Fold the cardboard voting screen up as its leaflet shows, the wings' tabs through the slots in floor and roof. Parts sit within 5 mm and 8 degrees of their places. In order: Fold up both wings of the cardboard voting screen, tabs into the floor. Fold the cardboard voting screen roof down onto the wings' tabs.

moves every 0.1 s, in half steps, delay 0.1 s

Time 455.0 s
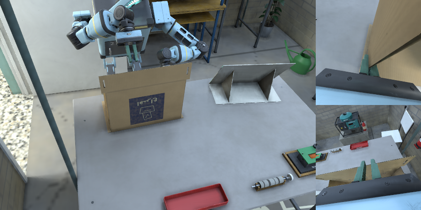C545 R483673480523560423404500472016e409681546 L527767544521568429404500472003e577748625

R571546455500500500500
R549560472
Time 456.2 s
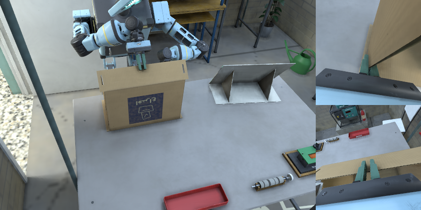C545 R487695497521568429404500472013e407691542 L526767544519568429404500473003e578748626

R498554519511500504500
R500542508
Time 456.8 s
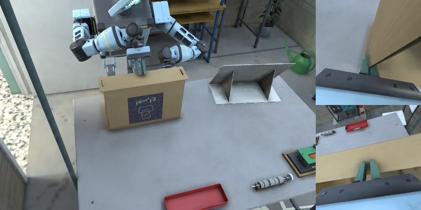C545 R486706502520571433404500472013e404698540 L526767544519568429404500473003e578748626

R502520498
hold
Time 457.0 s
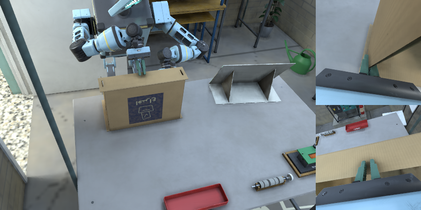C545 R486706502520571432404500472013e404698540 L526767544519568429404500473003e578748626

hold
R501514496 L504510497504498501532
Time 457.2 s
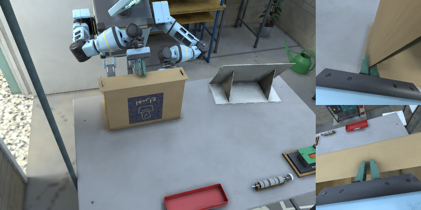C545 R486706502520571432404500472013e404698540 L526767544519568429404500473003e578748626

R497502496 L502506500502498500500
R491486496502500502510 L500500500500500500500
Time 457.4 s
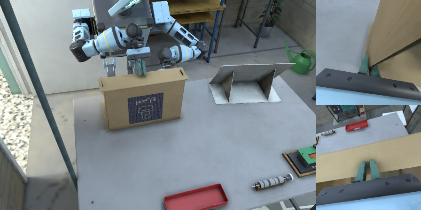C545 R486706502520571433404500472013e404698540 L527767544519569430404500473013e578748626

R479464498500500500500
R468450502498500498515 L500494500
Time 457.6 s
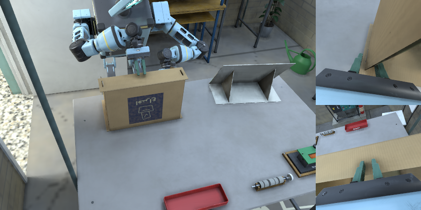C545 R484703501520571433404500472023e403696540 L526767544519568429404500474035e578748626

R460452502 L500476502
R451458502498500500515 L499454504500498498500
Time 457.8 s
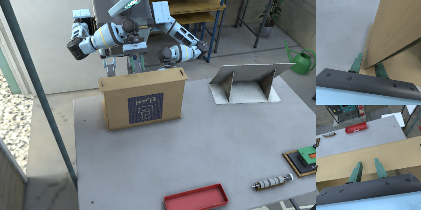C545 R481698502520571432404500472036e401695540 L527766545519568430404500473035e578748626

R447464502 L499430506
R445466503498500498519e449484500 L499410506498498500500
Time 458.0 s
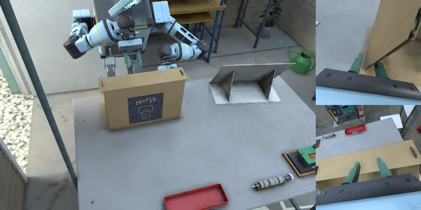C545 R474693502520570432404500472051e395692540 L526757545520568429404500473035e578745622

R443472501498500498500e442478504 L501402506498498500500e507444462
R441476502498500500521e436472507 L501402504498498498503e515414462
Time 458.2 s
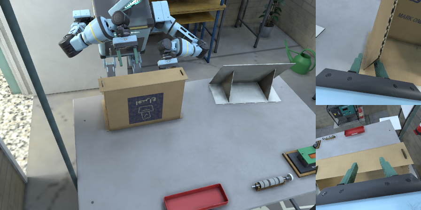C545 R469691502521569431404500472068e392691540 L526749546520567429404499472035e578743620

R439478502498500500500e438480508 L502402500498498498500e514404469
R440480504498500498520 L506402499498500498518e510412478
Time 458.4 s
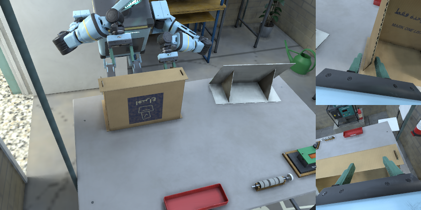C545 R460687502520568430404500472085e382687541 L526735546521566428404500472038e580729615

R441484502498500498500 L512404500496500499500e513416493
R445486501498500500511 L521406502496500499537e513424505
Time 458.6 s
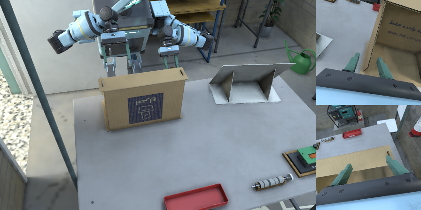C545 R455686503521568430404500472102e379687541 L527727546521565427404500472056e581724614

R458490502498500500500 L529410502496500499500e515444515
R470494502 L535418503494500499540e512460520
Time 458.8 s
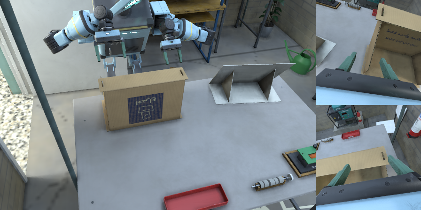C545 R449684503521567429404500472110e371688542 L531714547522564426404500472084e583713615

R484496499 L535438501e510472520
L529460502498500498500
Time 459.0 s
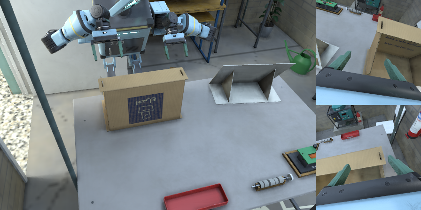C545 R447684503521567429404500472110e370688543 L534707547522562425404500472110e584709617

L515480501
L504494499
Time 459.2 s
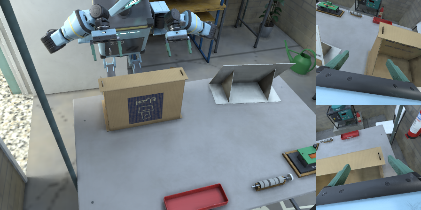C545 R447684503521567429404500472110e369688543 L536705548522562425404500472109e585708618

hold
L500500500
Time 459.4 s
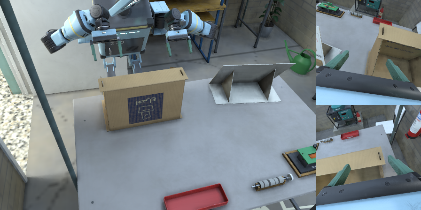C545 R447684503521567429404500472110e370688543 L536704547522562425404500472109e585708619

hold
hold
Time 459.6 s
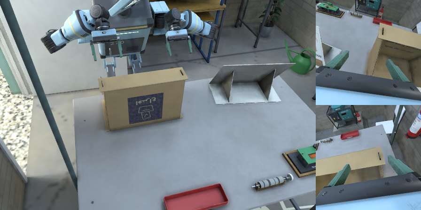C545 R447684503521567429404500472110e370688543 L536704548522562425404500472109e585708619

hold
hold
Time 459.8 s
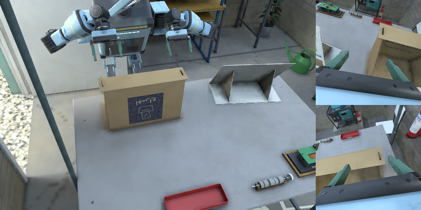C545 R447684503521567429404500472110e370688543 L536704548522562425404500472109e585708619

hold
hold
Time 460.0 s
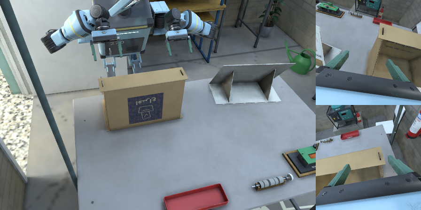C545 R447684503521567429404500472110e370688543 L536704548522562425404500472109e585708619

done
